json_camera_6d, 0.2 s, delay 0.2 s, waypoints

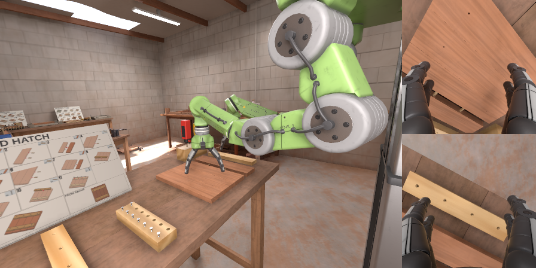R 189 70 1009, 12 86 50, 98 -1 -22, 126, tips 18 -74 147, 18 74 147, -18 74 147, -18 -74 147. L 14 143 766, 6 97 23, -100 6 3, 126, tips 19 74 147, 18 -74 146, -18 -74 146, -18 74 146. Base. Camera 364, -6 -98 -21
{"right": {"position": [0.189, 0.070, 1.009], "rotation": [0.185, -0.514, 0.838, 0.976, -0.006, -0.220], "gripper": 0.126, "thumb": [0.018, -0.074, 0.147], "index": [0.018, 0.074, 0.147], "middle": [-0.018, 0.074, 0.147], "ring": [-0.018, -0.074, 0.147]}, "left": {"position": [0.014, 0.143, 0.766], "rotation": [-0.014, 0.227, -0.974, -0.998, 0.060, 0.028], "gripper": 0.126, "thumb": [0.019, 0.074, 0.147], "index": [0.018, -0.074, 0.146], "middle": [-0.018, -0.074, 0.146], "ring": [-0.018, 0.074, 0.146]}, "base": [0.000, 0.000, 0.000]}

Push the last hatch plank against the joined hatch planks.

{"right": {"position": [0.149, 0.087, 0.966], "rotation": [0.530, -0.605, 0.594, 0.787, 0.088, -0.611], "gripper": 0.126, "thumb": [0.018, -0.074, 0.147], "index": [0.018, 0.074, 0.147], "middle": [-0.018, 0.074, 0.147], "ring": [-0.018, -0.074, 0.147]}, "left": {"position": [-0.075, 0.159, 0.718], "rotation": [-0.480, 0.216, -0.850, -0.875, -0.055, 0.480], "gripper": 0.126, "thumb": [0.019, 0.074, 0.147], "index": [0.018, -0.074, 0.146], "middle": [-0.018, -0.074, 0.146], "ring": [-0.018, 0.074, 0.146]}, "base": [0.000, 0.000, 0.000]}
